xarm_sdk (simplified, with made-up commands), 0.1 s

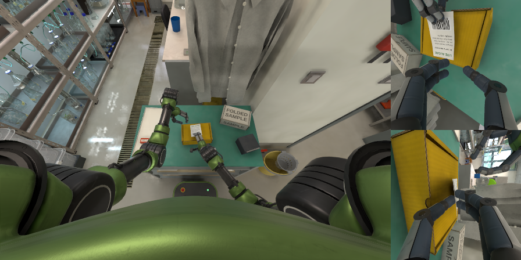R 470 -10 110, 89 31 -34, 32 12 94, 0, tips 0 -8 145, 12 6 145, -12 7 145. L 564 84 142, -11 -51 -85, -15 86 -49, 26, tips 0 22 145, 12 -20 146, -12 -21 146. Base. Head 0 63. Camera 96 0 931, 45 0 -89, 0 -100 0
right.set_servo_cartesian([469.7, -10.1, 109.8, 110.0, 0.2, 109.4])
right.set_gripper_position(0)
right.move_thumb(0.0, -8.3, 144.8)
right.move_index(11.5, 5.9, 145.2)
right.move_middle(-11.5, 6.8, 145.2)
left.set_servo_cartesian([564.0, 83.8, 141.7, -150.1, -10.0, -175.9])
left.set_gripper_position(172)
left.move_thumb(0.0, 22.2, 145.4)
left.move_index(11.5, -20.3, 146.5)
left.move_middle(-11.5, -20.5, 146.5)
base.move(0.0, 0.0, 0.0)
head.move(0.1, 63.1)

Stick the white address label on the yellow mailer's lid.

right.set_servo_cartesian([469.9, -10.2, 109.9, 110.0, 0.2, 109.3])
right.move_thumb(0.0, -5.5, 143.5)
right.move_index(11.5, 3.7, 144.4)
right.move_middle(-11.5, 5.4, 144.6)
left.set_servo_cartesian([564.3, 83.9, 141.5, -150.1, -10.0, -175.8])
left.move_thumb(0.0, 22.2, 145.7)
left.move_middle(-11.5, -20.6, 146.5)
